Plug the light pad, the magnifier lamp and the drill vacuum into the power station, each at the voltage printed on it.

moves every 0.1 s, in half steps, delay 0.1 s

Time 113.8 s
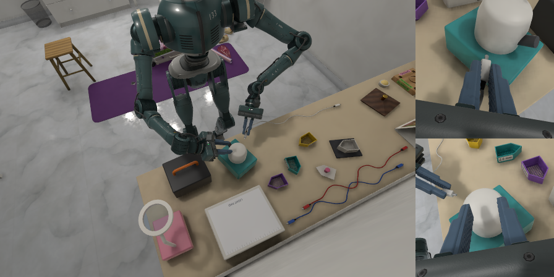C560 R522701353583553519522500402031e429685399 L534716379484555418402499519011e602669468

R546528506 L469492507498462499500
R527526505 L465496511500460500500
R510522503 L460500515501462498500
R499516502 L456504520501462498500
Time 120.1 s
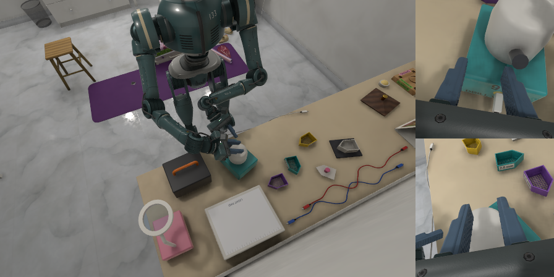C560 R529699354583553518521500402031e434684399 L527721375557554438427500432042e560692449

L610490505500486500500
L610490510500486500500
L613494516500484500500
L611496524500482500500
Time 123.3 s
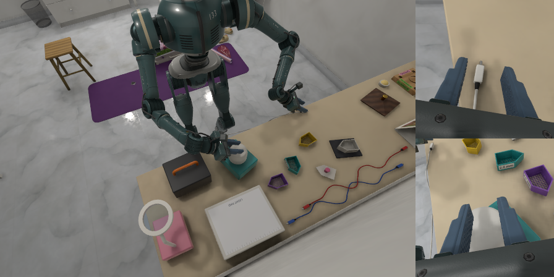C560 R529699354583553518521500402031e434684399 L623735427582558503503500400032e601680493

L510538503
L507530504
L505522503
L502512501
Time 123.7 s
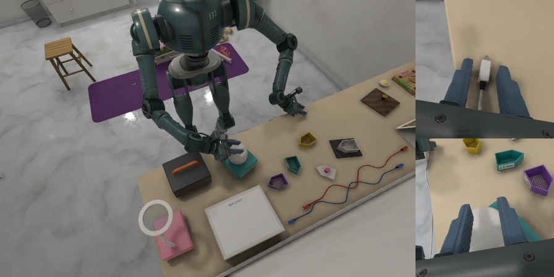C560 R529699354583553518521500402031e434684399 L624741427582558503504500400030e599682493

L500506500500500500500
hold
hold
L500506500499500502470
hold
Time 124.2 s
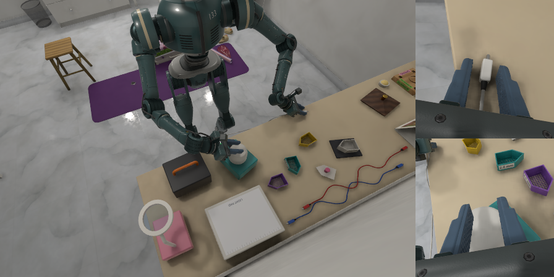C560 R528699354583553518521500402031e434684399 L624741427582557503504500400030e599682493

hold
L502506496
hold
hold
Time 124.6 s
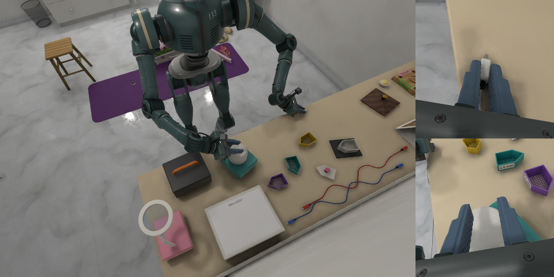C560 R529699354583553518521500402031e434684399 L624741428582557503504500400011e599682493

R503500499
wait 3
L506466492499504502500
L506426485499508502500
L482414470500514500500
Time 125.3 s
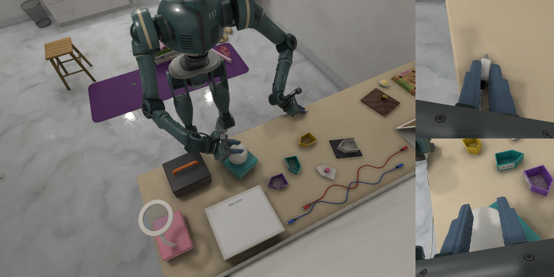C560 R529699354583553518521500402031e434684399 L625737426582558502502500400011e602679494

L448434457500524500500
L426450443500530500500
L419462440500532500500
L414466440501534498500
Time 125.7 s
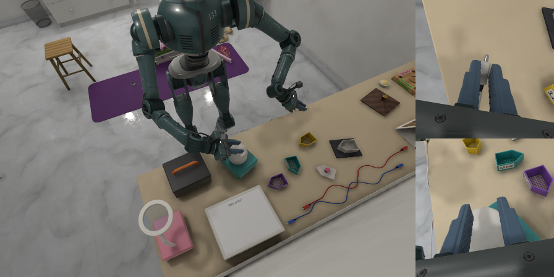C560 R529699354583553518521500402031e434684399 L614724417580558487485500401011e602679490

L421468443501532498500
L450480465500520500500
L482494486
hold
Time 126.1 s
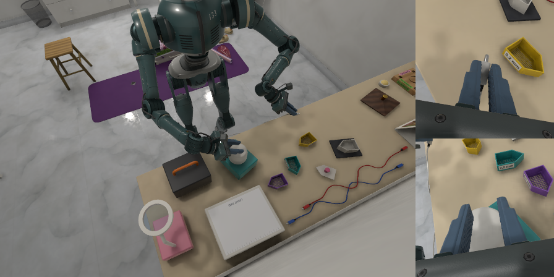C560 R529699354583553518521500402031e434684399 L601718408577557473467500406011e600681485

hold
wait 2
L502502501
hold
L502500501
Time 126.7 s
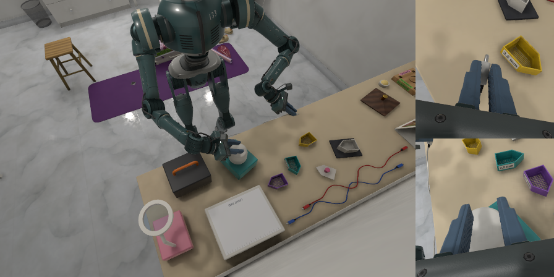C560 R529699354583553518521500402031e434684399 L601719408577558473467500406011e600681485

hold
hold
hold
B499499500
B498495500
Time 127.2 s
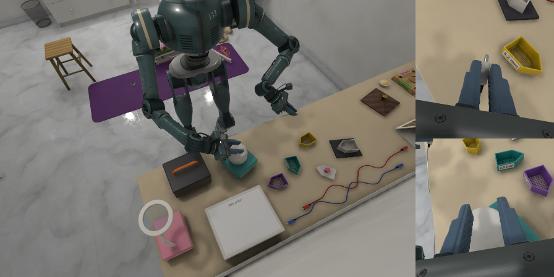C560 R529699354583553518521500402031e434684399 L601719408577558473467500405011e600680486

B497489501
B496483501
B494477502
B493472502
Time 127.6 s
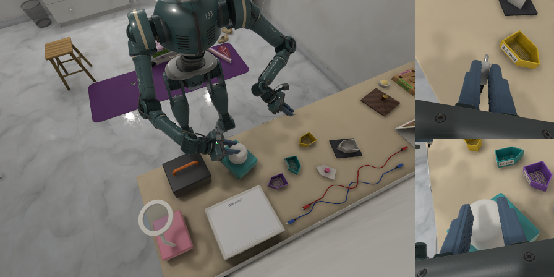C560 R521699353583553519522500402031e428684398 L593719408577558474468500405011e593680485

B491468502
B491466502
B490464502
B490463502
